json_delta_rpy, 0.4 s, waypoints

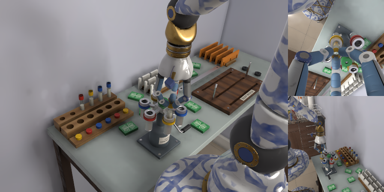R 323 -71 225, 0 0 -100, 100 -2 0, 12, tips 0 -14 146, 12 7 146, -12 7 146. Base. Camera -12 408 653, 55 -60 -58, -71 -70 5

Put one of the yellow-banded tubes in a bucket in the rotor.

{"arm": {"position": {"x": 0.8, "y": 0.3, "z": -20.9}, "rotation": {"roll": 0.0, "pitch": -0.1, "yaw": 0.0}, "grip": 0.00, "thumb": {"thumb_x": 0.0, "thumb_y": 7.0, "thumb_z": -3.3}, "index": {"index_x": -9.2, "index_y": -5.8, "index_z": -5.0}, "middle": {"middle_x": 10.0, "middle_y": -5.4, "middle_z": -5.2}}}
